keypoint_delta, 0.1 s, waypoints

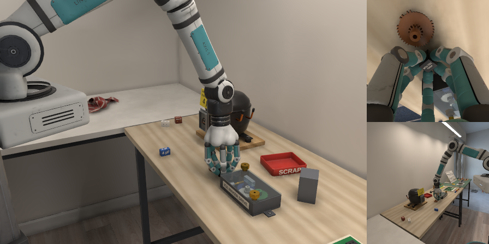R 110 523 944, 4 99 -9, 56 -10 -82, 21, tips 0 -19 147, 19 -6 148, 10 14 148, -12 16 147, -17 -5 148. Base. Camera 550, -1 36 93, 100 3 0

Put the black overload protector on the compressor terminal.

R500500500509498487492501512t500505497i492502496m497496497r504494497l506502496 B500500500
